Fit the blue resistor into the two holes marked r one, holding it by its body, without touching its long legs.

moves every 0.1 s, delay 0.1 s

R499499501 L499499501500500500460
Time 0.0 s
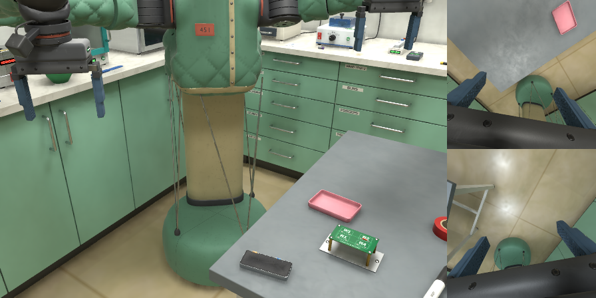C527 R429565411500600500400500491110e346527506 L591551475500600500400500490110e675515568

L497501498500502501460
L493504493499506501460
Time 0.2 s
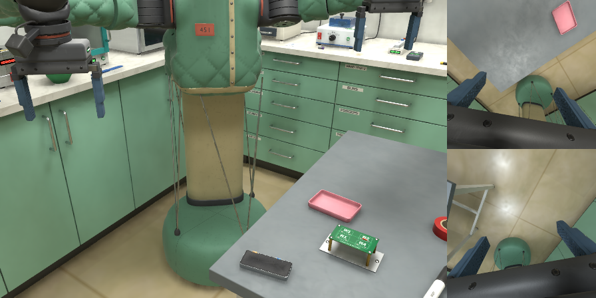C527 R429565411500600500400500491110e346527506 L591552475500600500400500491110e675515567

R500498501 L487509486498511502500
L481514480497515504500
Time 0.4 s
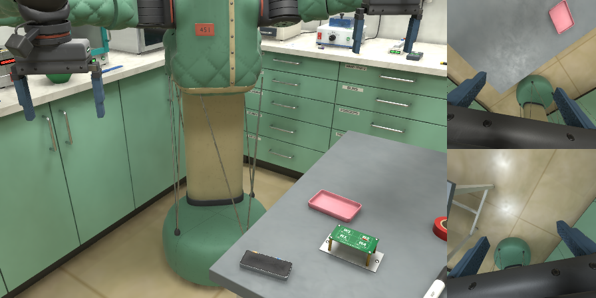C527 R429565411500600500400500491110e346527506 L588553472498600499400498499110e674516565

L478518477496518505500
L478518476496519505460
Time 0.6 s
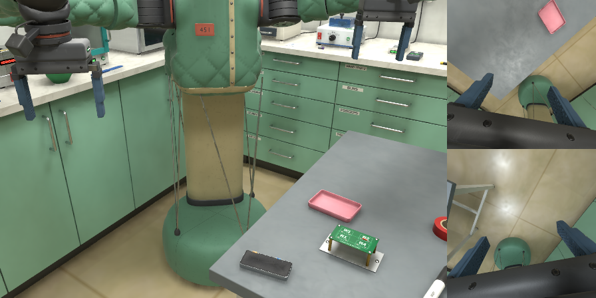C527 R429565411500600500400500491110e346527505 L584557467494600497401495511070e673517561

L479517477496518505460e488506475
L478517477496518505473
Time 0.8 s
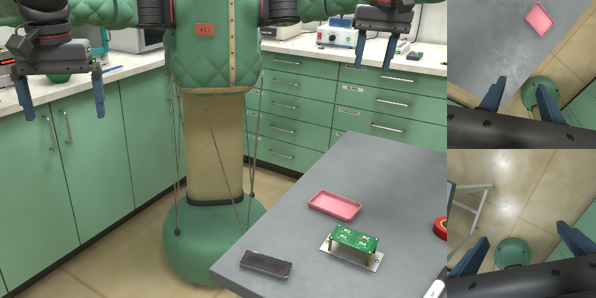C527 R430565411500600500400500491110e346527505 L580562462491599496403492525030e671519557

L478517477495518505500
L478518477496519505500
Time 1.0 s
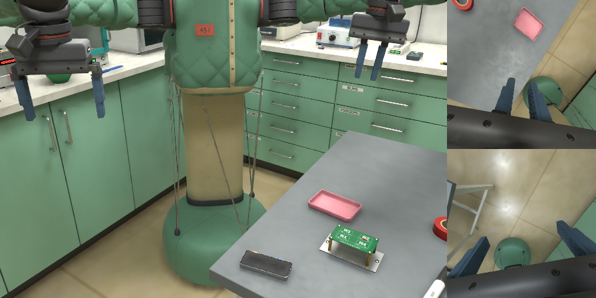C527 R429565411500600500400500491110e346527506 L575565457487599495408490537022e669520553

L478518476496519505500
L478517477496518505500
